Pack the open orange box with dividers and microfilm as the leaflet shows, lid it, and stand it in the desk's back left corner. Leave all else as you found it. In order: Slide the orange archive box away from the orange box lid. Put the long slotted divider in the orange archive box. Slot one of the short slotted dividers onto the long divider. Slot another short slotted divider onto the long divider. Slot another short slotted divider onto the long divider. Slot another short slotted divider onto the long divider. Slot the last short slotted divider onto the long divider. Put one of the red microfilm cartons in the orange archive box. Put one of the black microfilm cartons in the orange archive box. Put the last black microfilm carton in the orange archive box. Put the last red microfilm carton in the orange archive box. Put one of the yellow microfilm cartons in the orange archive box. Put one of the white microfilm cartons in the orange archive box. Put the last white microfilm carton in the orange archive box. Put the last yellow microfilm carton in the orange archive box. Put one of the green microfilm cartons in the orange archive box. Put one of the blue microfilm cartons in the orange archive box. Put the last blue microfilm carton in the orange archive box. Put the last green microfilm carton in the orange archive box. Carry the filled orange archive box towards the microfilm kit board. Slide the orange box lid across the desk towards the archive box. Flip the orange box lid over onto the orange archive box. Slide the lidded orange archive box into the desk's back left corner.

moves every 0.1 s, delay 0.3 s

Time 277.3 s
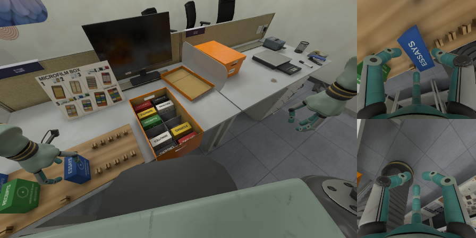C552 R619595324499600498564499423028t500478647i519511647m481511647e640538257 L382622289501600500586500550071t500544646i538478646m463478646e351549227 E490552

hold
hold
hold
hold
Lt500496500i497502500m503502500
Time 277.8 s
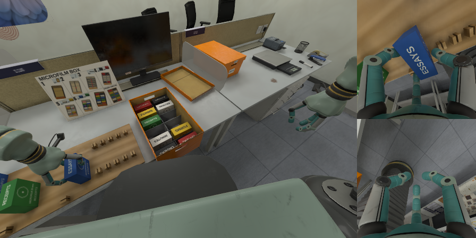C552 R619595324499600498564499423028t500478647i519511647m481511647e640538257 L382628289500600500586500550071t500544646i538478646m463478646e351550229 E490552

Lt500495500i496503500m504502500
Lm504502500
Lt500495500i496502500m504502500
Lt500495500i496502500m504503500
Lt500501500i496502500m504503500
Lt500501500i501500500m504503500
Lm504503500
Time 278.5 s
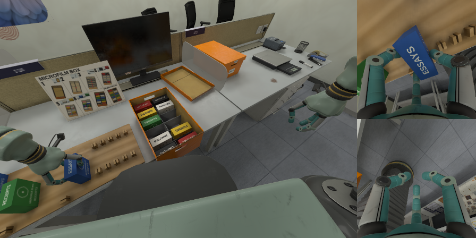C552 R619595324499600498564499423028t500478647i519511647m481511647e640538257 L382628289500600500586500550062t500538646i534480647m466480646e351550229 E490552

Lm504503500
Li501500500m504503500
Lt500495499i493504498m505504498
Lt500489498i487508497m511507496
Lt500485496i482510494m515510493
Lt500485496i487509496m513510495
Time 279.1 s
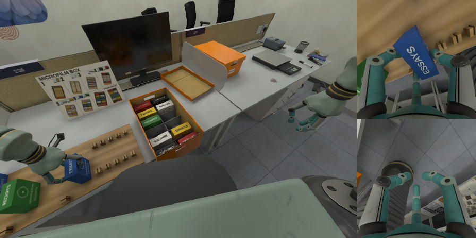C552 R619595324499600498564499423028t500478647i519511647m481511647e640538257 L382628289500600500586500550059t500540647i534480647m471482647e351550229 E490552

Lt500483495i491510496m511511495
Lt500484496i492509497m511510496
Lm510510496
L500499499
Lm507511496
L500498499
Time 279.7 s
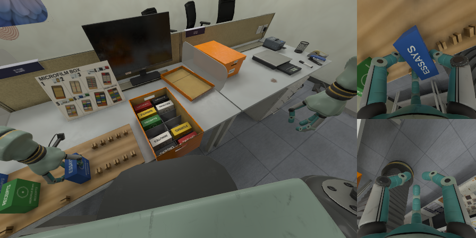C552 R619595324499600498564499423028t500478647i519511647m481511647e640538257 L382628289500600500586500550046t500538646i522484644m478483644e351550229 E490552

L500490499
L500479499
L500466499i494510497m506512497
L500454499
L500442499
L501432500
L505428503500501500500i492508496m509509495
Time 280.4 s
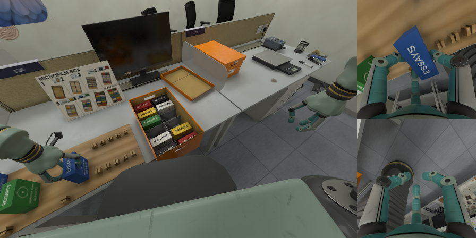C552 R619595324499600498564499423028t500478647i519511647m481511647e640538257 L382623289500600500586500550045t500538647i522484644m480484644e351550227 E490552

L511429507500503500500
L524443518500510500500e502481537
L537459528500517500500e504479554
L548474537499523500500e508477568
L554483543499525500500m507511496
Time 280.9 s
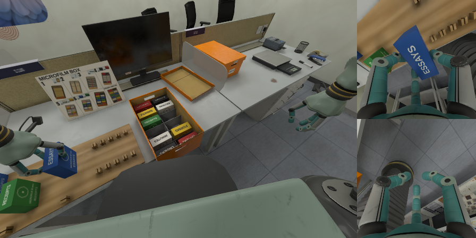C552 R619595324499600498564499423028t500478647i519511647m481511647e640538257 L383600290500600500587500550044t500538647i521484644m480484645e351546227 E490552

L558487546500526499500
L560489547500525499500
L561491547501524499500
L561492546500523499500
L560493546501522499500
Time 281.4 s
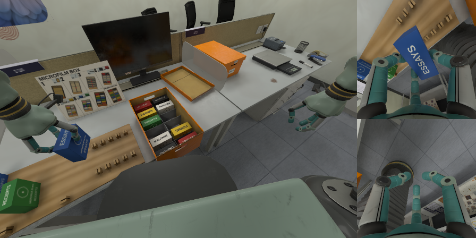C552 R619595324499600498564499423028t500478647i519511647m481511647e640538257 L400588303500600499597500525043t500538647i520484644m481483644e354538251 E490552

L559494545500521499500i494509497m506512496
L555495542501522499500
L551496540501524499500
L548496538501525499500
L548497538501526499500
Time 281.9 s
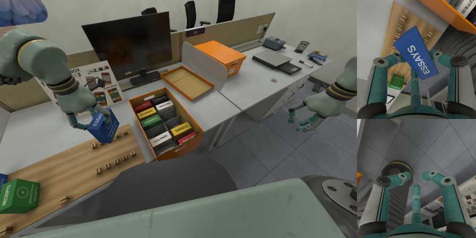C552 R619595324499600498564499423028t500478647i519511647m481511647e640538257 L423586321501600499600499494043t500538647i520484644m481484644e367533279 E490552

L550497539500527499500
L551497540500527499500
L553497541501527499500
L554497542501527499500
L556498543501527499500
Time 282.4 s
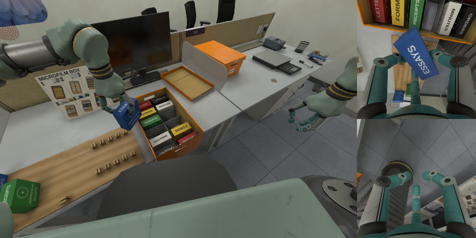C552 R619595323499600498564499423028t500478647i519511647m481511647e640538256 L443585337501600499593498462043t500538647i520484644m481484644e384530297 E490552

L557498545501527500500
L556498544501526500500i495510496m505512496
L553498541501524500500
L544498535501520499500
L535498526501516499500
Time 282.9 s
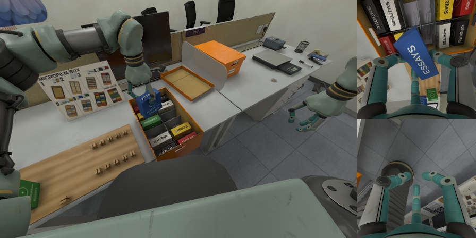C552 R619595323499600498564499423028t500478647i519511647m481511647e640538256 L463585354501600498573498432043t500538647i520484644m481484644e407527311 E490552

L521498516501510499500
hold
L503498502i496510497
hold
hold
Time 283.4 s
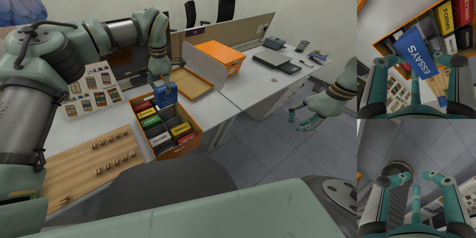C553 R619595323499600498564499423028t500478647i519511647m481511647e639538256 L480585367501600498553497415043t500538647i520484644m480484644e430526317 E490552

hold
hold
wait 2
L498498497
hold
hold
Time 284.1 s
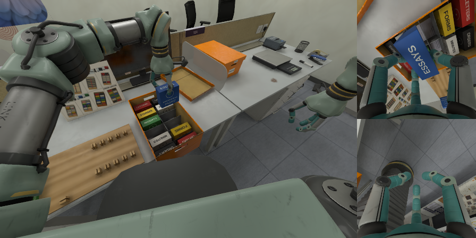C553 R619595323499600498564499423028t500478647i519511647m481511647e639538256 L481585368501600498552498415043t500538647i520485644m480484644e432526317 E490552

hold
Lt500483495i497510498m505512497
hold
hold
L499509498
L499521498499500501500
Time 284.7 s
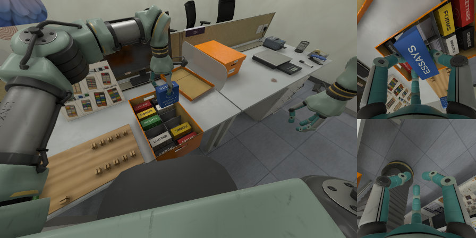C553 R619595323499600498564499423028t500478647i519511647m481511647e639538256 L481584368501600498552498415043t500538647i520485644m480484644e431526317 E490552

L499539498
L500552498
L500558498e501542506
L499558498
L499554498m504513496
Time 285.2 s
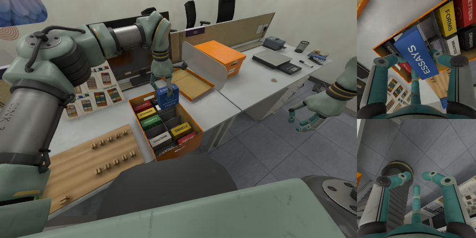C552 R619595323499600498564499423028t500478647i519511647m481511647e639538256 L481590368501600498552497415043t500539647i520485644m480484645e431529318 E490552

L498549499
L498545499
L499541499
L499535499
L499530499
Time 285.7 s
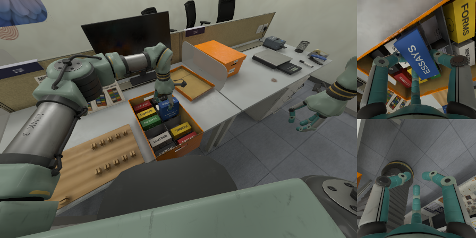C553 R619595323499600498564499423028t500478647i519511647m481511647e639538256 L481611367500600497552497415043t500539647i520485644m480485645e431544319 E490552

L499523499
L499518498501500500500
L499511498
hold
hold
